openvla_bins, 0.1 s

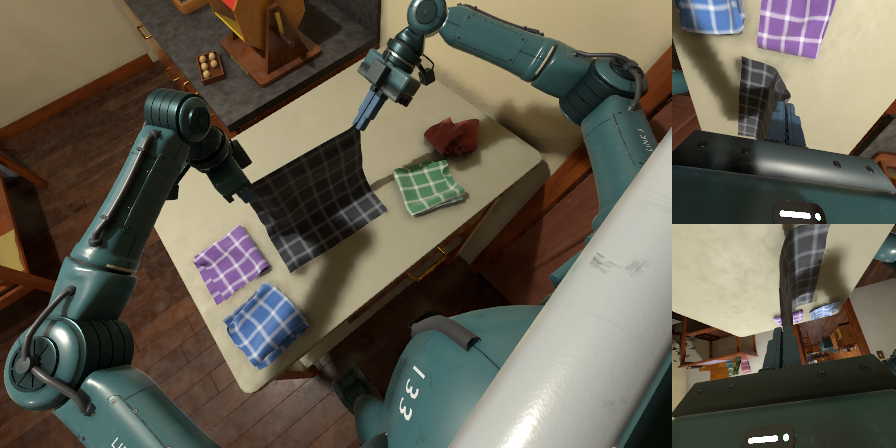R 50 -204 632, -50 71 50, 57 70 -42, 2. L -172 -56 594, 15 40 90, -57 -72 41, 2. Base. Camera 1505, -9 -43 -90

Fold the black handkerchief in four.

125 126 132 130 127 128 0 126 126 132 128 128 128 0 128 128 128
